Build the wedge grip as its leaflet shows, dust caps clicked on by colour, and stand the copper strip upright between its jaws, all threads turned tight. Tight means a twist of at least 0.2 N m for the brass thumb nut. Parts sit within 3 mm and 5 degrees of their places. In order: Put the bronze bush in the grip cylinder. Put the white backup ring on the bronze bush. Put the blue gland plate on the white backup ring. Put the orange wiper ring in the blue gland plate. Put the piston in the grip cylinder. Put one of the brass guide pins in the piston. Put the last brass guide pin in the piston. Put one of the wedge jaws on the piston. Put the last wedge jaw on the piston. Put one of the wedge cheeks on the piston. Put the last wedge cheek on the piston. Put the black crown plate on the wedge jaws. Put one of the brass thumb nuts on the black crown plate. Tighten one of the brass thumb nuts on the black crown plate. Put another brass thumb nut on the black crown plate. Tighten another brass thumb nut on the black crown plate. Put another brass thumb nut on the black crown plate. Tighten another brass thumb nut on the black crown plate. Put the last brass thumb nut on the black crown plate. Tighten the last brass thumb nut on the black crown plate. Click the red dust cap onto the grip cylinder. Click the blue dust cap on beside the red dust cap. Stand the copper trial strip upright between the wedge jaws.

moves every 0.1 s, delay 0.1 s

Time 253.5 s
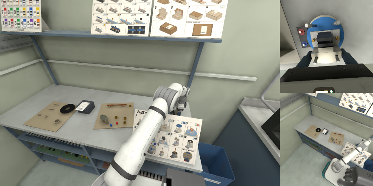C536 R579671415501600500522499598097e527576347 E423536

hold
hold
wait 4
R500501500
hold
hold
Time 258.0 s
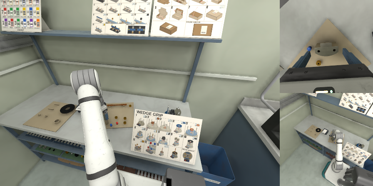C536 R421674410500600500422500563102e446554345 E423536

R500506500
R500512500500501500500
R500517500
R500518500
R500517500
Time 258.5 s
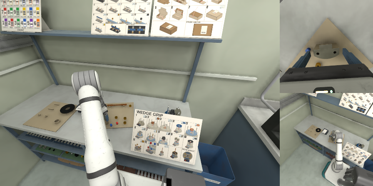C536 R421680410500600500423500563102e445558348 E423536

R500514500
R500508500
hold
hold
R500499500500500500472
hold
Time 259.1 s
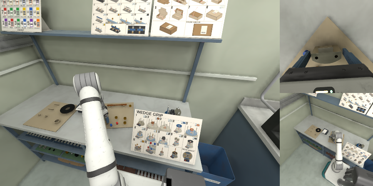C536 R421684410500600500423500563102e444560349 E423536

R500500500
hold
hold
hold
R500498500
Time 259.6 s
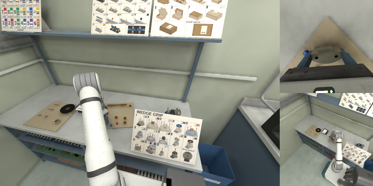C536 R421684410500600500423500563084e444560349 E423536

R500491500
R500480500
R500458501
R501437501
R504427501
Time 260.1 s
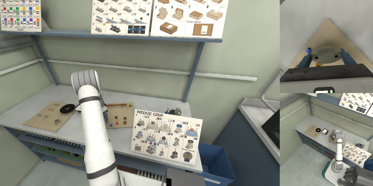C536 R421674410500600499423501563084e446556346 E423536

R510430501501498500500
R525444502501490500500
R542460504500482500500
R558477504500475500500
R566489504500472500500
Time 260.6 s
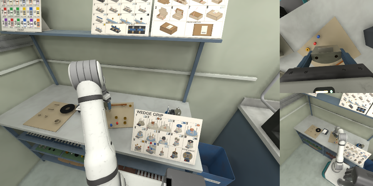C536 R434647411500600500413500549084e454542335 E423536

R569494504500471500500
R569495504500471500500
R569494505500471500500
R569494504500471500500
R569494504501471500500
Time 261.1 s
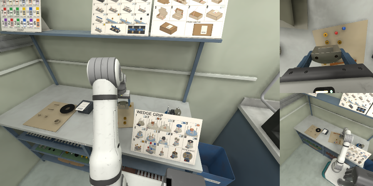C536 R469646413500600499400500498084e470539334 E423536

R569495504501471500500
R570495505500471500500
R570495505500471499500
R570495505501471500500
R569494504501471500500
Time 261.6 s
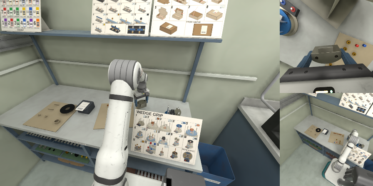C536 R509645416500600499418499443084e489543337 E423536

R569494504501471500500
R569495505500471500500
R569495505500471500500
R567495505501472500500
R558496503501474500500
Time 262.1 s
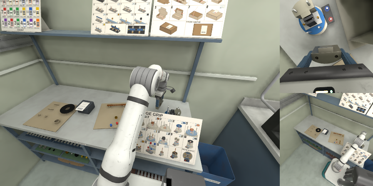C536 R544645419499600499458499409084e506553341 E423536

R547499502501477499500
R530505502501486499500
R515509501
R504506500
R500499500500500500500
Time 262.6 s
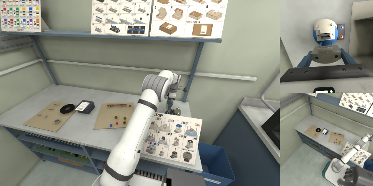C536 R559649419500600500478500402084e514561344 E423536

hold
hold
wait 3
R499494499
hold
hold
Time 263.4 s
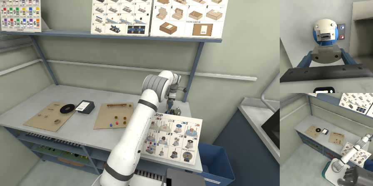C536 R559649420500600500478500402084e514561344 E423536

hold
R500499499
R500502499
R500502498
R500500499
R499499499
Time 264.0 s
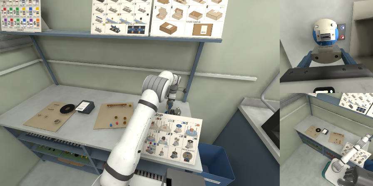C536 R559651419500600500478500402084e515561344 E423536

R499500499
hold
hold
hold
R500499499
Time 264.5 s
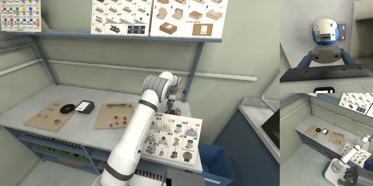C536 R559652419500600500478500402084e515562344 E423536

R499503499
R499505499
R499503500
R500501500
R500501499
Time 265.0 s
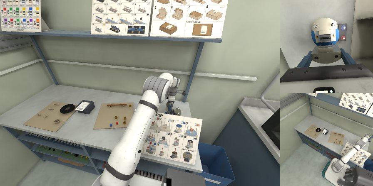C536 R559656419500600500478500402084e515563345 E423536

hold
hold
hold
R499495500
R499496500
R499502500
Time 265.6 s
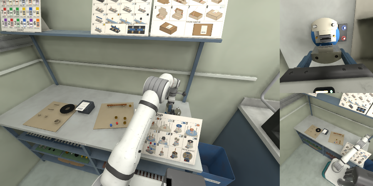C536 R559657419500600500478500402084e515563345 E423536

R499508499
R499515499
R499518499
R499519499
R499516499
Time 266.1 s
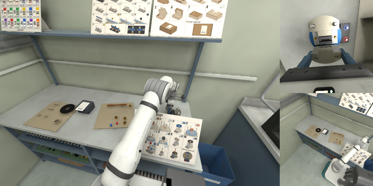C536 R559666420500600500478500402084e516566347 E423536

R499511499
R499505499
hold
R499498499
hold
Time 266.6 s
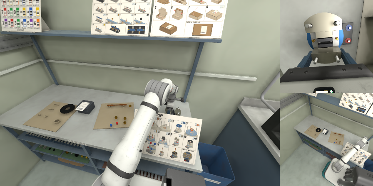C536 R559671420500600501478501402084e517569349 E423536

hold
R499502499499500500514
hold
hold
hold
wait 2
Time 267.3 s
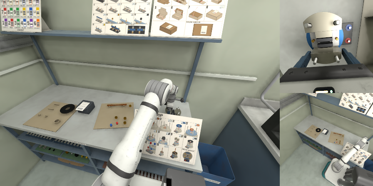C536 R559671420500600500478500402098e517569349 E423536

hold
hold
R500499500
hold
R501500501
hold
R500500500
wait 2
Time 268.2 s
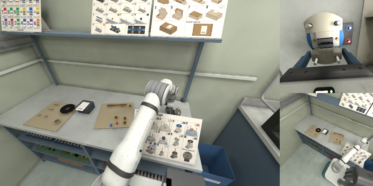C536 R559671420500600500478500402098e517570349 E423536

R500491500
R500479500
R499460500
R495447500
R478451499
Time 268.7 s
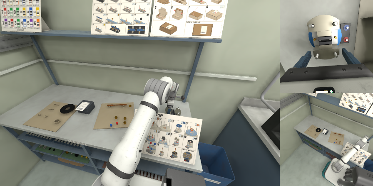C536 R559663420501600500478500402098e516566347 E423536

R461465498
R461481498
R473491499
R487498500
hold
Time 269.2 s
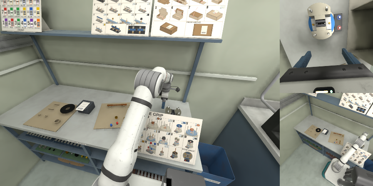C536 R545647419501600500478500402098e507553342 E423536

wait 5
R500500500
hold
hold
B502500500
B508500500
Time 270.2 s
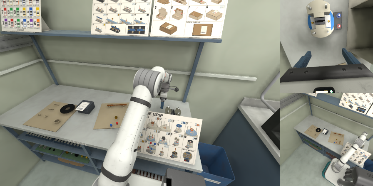C536 R544647419500600500478500402098e506553342 E423536

B517500500
B527500500
B536500500
B543500499
B548500499
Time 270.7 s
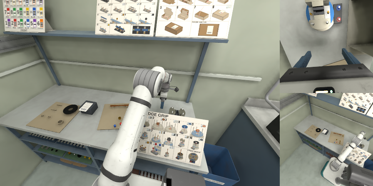C536 R543647419500600500478500402098e506553342 E423536

R499500500 B553500499
B556500499
B557500499
B555500498
B552500498
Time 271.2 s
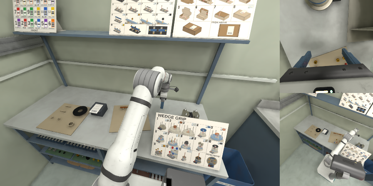C536 R543647419500600500478500402098e506553342 E423536

B548500498
B542500498
B534500498
B525499498
B515499498
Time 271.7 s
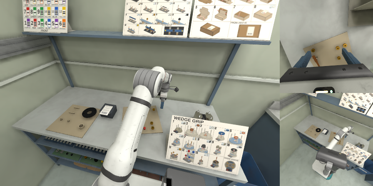C536 R544647419501600500478500402098e506553342 E423536

hold
hold
R501500500
hold
hold
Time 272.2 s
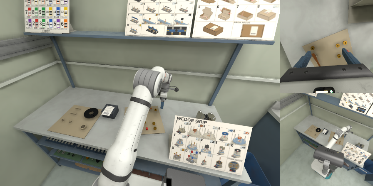C536 R543647419500600500478500402098e506553342 E423536

hold
hold
hold
R491501501500498500460 B500500500
R480502502500494500460
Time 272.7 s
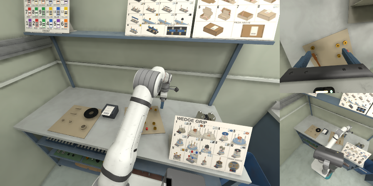C536 R543647419500600500478500402098e505553342 E423536

R463504503500490500460
R449505504500486500460
R439507505500483500460
R434507506500481500460
R433508506500481500460
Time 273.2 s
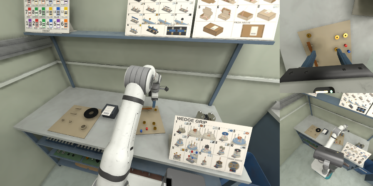C536 R523649421501600500498500400063e496550342 E423536

R432508506500481501460
R433508506500481501468
R433507506500481501500
R433508506500481500500
R432508506500481500500
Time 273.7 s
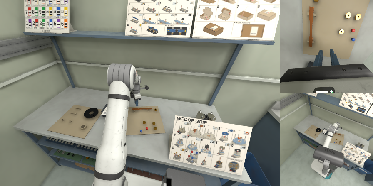C536 R488653424501600500533500405018e480548345 E423536

R433508506500481501500
R433508506500482501500
R433508506500482501500
R433508506500481500500
R433508506500481500500
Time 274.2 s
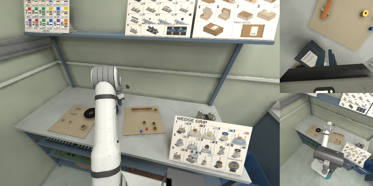C536 R452658427501600500562500422013e463553348 E423536

R433508507500481501500
R433508507500481501500
R433508506500481501500
R433508506500481501500
R434508506500481501500
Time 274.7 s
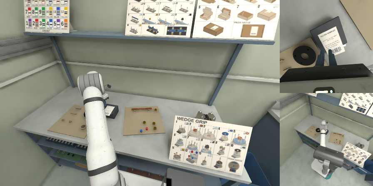C536 R417662431501600500586499448013e445563352 E423536

R439512506500480500500
R447517505500481500500
R460528503501488501500
R473536502
R486534501500499501500
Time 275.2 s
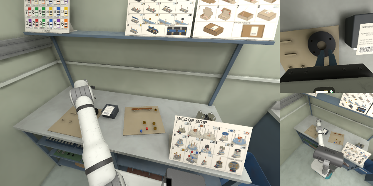C536 R387670433501600500597499478013e429582356 E423536

R494525501
R499512501
hold
R501499500
hold
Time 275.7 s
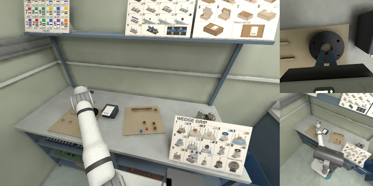C536 R383681434500600500598500479013e426591358 E423536

R501501500
R501508500
R501515500
R500518500
R500515499500499500500
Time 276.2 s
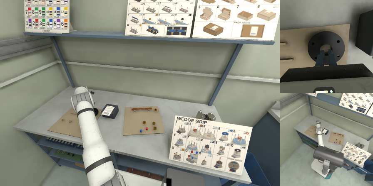C536 R384684433500600500598500478013e426592358 E423536

R500509499
R500503500
hold
hold
R500499500500500500514
hold
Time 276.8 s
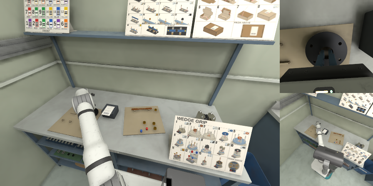C536 R383689433500600500598500479013e426595359 E423536

hold
hold
R500499500500500500510
R500493500
R500483500
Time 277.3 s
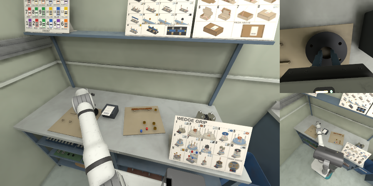C536 R384688433500600500598500479026e426594358 E423536

R500463500
R501447500
R505439500
R512439501
R526449501
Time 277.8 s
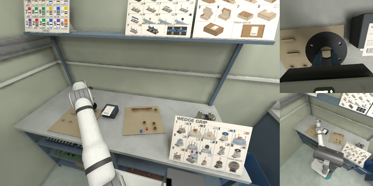C536 R385667433500600500598500479026e428584356 E423536

R537463501
R534479501
R523489501
R511496500
R504497500
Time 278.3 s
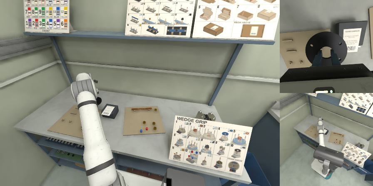C536 R399654434500600500598500479026e436571353 E423536

hold
hold
hold
B498500500
B491500500
B482500500
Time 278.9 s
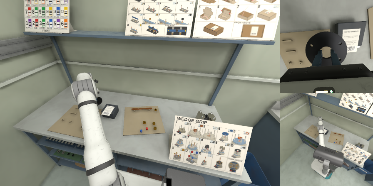C536 R399654434500600500598500479026e437570353 E423536

B473500500
B464500501
B457500501
B451500501
B446500501
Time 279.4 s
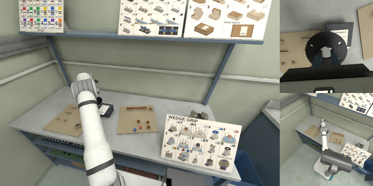C536 R399654434500600500598500479026e437570353 E423536

B444500501
B444500502
B445500502
B447500502
B452500502
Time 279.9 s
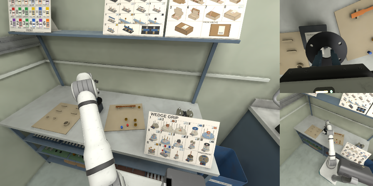C536 R399654434500600500598500479026e437570353 E423536

B460499502
B468499503
B476499501
B486499500
hold
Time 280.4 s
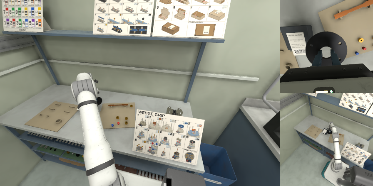C536 R399654434500600500598500479026e437570353 E423536

hold
hold
hold
R501499499 B500500500
hold
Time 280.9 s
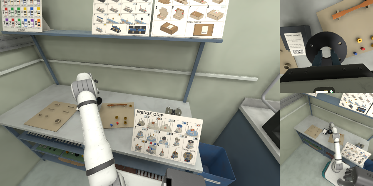C536 R399654434500600500598500479026e437570353 E423536

hold
R509496499500505500500
R520496498500511500500
R539496496500519500500
R553496494500527500500
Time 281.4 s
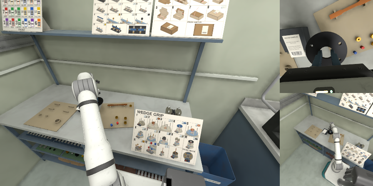C536 R403655434500600500596500472026e439568353 E423536

R563496493500533500500
R567496493500535500500
R569496493500536500500
R569495492500536500500
R568495492500536499500
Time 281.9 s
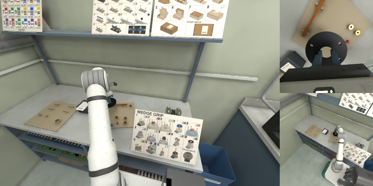C536 R435654431499600500565500424026e455556349 E423536

R568496493500536499500
R568497493500536499500
R569497493500536500500
R569496493500536500500
R568496493500536500500
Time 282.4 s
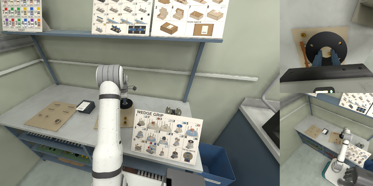C536 R470654427499600500504500400026e472550346 E423536

R568496493500536499500
R568496493500536499500
R568496493500536500500
R568497493500536500500
R569497493500536500500
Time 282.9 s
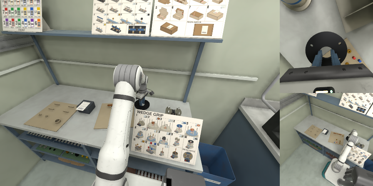C536 R506653423500600501441500419026e489549344 E423536

R568497493500535499500
R568496493500535499500
R568497493500536500500
R568497493500536500500
R566497493500535499500
